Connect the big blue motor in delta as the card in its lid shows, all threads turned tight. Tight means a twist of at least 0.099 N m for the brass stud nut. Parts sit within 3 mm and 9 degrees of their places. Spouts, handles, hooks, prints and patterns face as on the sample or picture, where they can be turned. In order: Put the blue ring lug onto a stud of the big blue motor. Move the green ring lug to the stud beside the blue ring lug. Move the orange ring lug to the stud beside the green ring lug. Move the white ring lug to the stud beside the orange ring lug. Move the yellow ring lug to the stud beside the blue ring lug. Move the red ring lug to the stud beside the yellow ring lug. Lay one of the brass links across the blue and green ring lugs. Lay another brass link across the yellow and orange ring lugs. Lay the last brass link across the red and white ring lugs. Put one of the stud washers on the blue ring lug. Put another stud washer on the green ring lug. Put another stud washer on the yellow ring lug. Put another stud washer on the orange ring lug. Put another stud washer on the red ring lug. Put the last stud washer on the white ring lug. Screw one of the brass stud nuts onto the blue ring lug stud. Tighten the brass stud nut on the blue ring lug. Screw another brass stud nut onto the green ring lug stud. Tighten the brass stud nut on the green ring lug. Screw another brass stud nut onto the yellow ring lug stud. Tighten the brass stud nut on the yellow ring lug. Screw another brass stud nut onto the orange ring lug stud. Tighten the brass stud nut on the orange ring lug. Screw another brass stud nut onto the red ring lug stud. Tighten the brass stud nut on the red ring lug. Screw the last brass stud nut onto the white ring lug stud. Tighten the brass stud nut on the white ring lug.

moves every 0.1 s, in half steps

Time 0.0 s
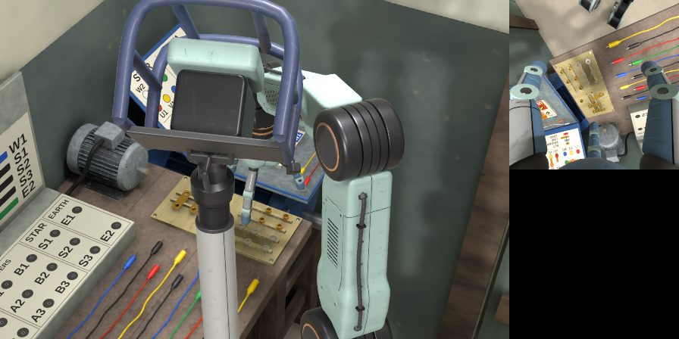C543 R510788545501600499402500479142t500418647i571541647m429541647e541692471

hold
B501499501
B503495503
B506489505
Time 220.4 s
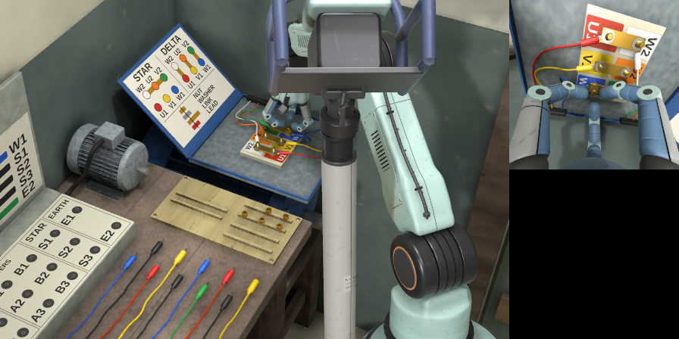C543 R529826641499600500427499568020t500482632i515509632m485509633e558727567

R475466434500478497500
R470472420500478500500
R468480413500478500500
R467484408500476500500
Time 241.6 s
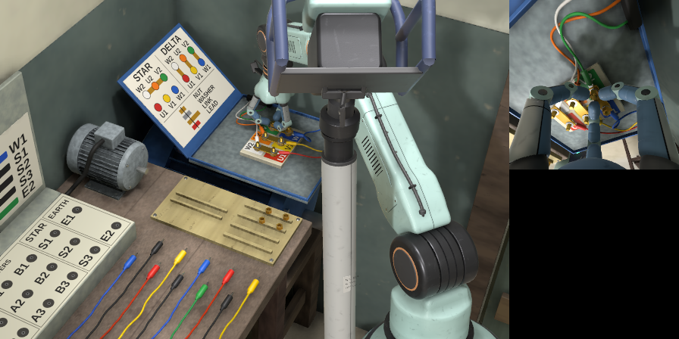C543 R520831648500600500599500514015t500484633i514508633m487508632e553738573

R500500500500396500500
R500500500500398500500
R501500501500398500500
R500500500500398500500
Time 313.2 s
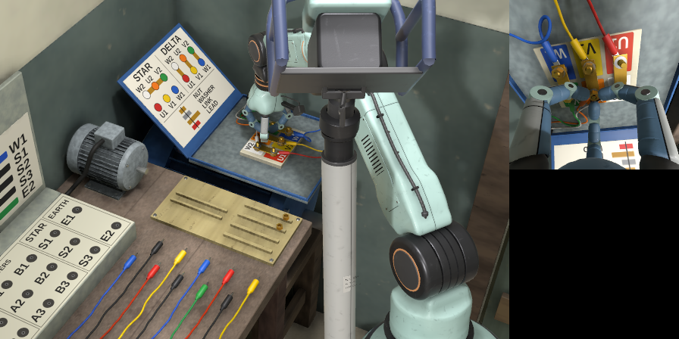C543 R516831639500600500413500450015t500484632i513508632m487508632e552732568

R500500500500400500500
R500500500500416500500
R500500500500434500500
R500500500500464500500
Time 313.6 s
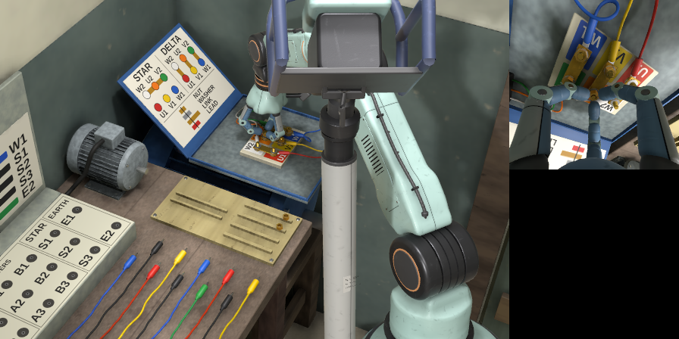C543 R516831639500600500461500408015t500484632i513508632m487508632e552732568

hold
hold
Rt500505500i496498500m504498500
R500500500500502500500
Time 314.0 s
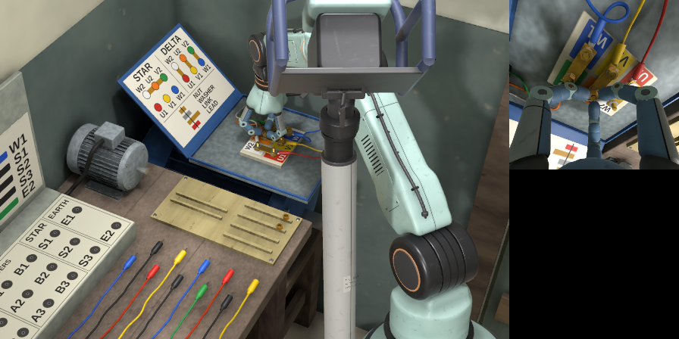C543 R516831639500600500465500406014t500485632i513507632m487508632e552732568

R500500500500506500500t500505500i496498500m504497500
R500500500500512500500t500499500i496498500m504497500
R499502499500530500500t500500499i499499499m501499499
R500502500500554500500t500503498i496498497m504497497
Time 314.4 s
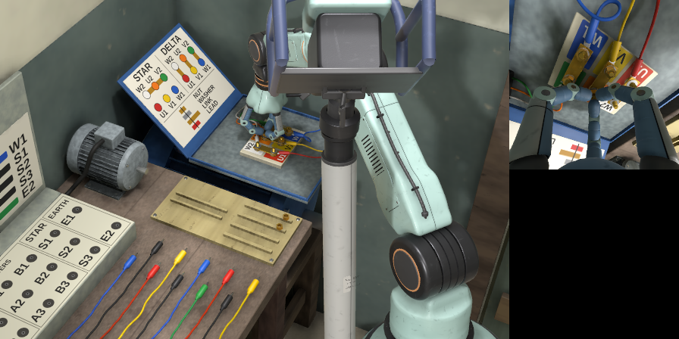C543 R515831639500600500454500411008t500487633i510505633m490506633e552732568

R500502500500578500500m504498496
R500502500500594500500t500504498i495498497m505497496
R500502500499602501500i495497496m506497496
R500502500499602501500t500504497m507497495
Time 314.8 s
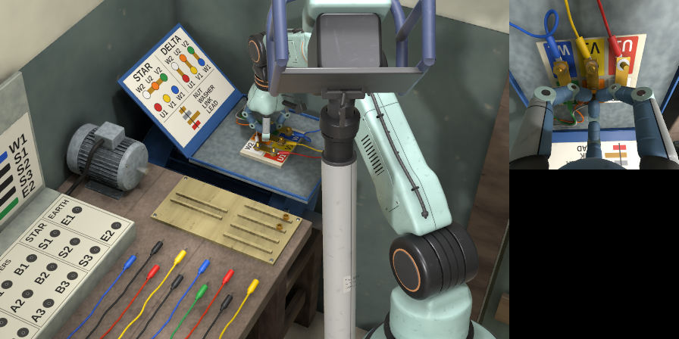C543 R516831639500600500408500460008t500488632i510506632m489506633e552732568

R500502500500602500500t500505497i494496495m507496495
R500502500500604500500
R500502500499604501500
R500502500499604501500
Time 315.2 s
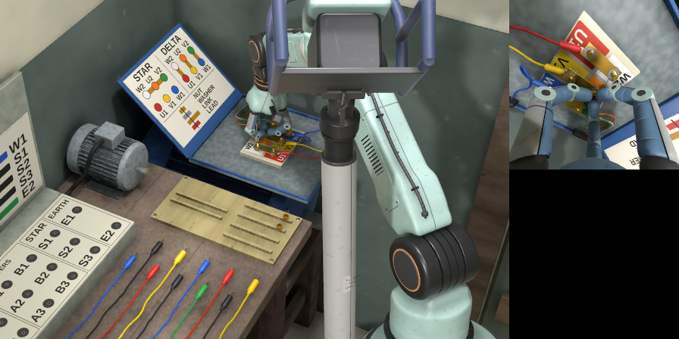C543 R515831639500600500407500536008t500488632i510506632m489506633e552732568

R501502499499604501500
R501502499499604501500
R501502499499604501500
R501500499500604500500
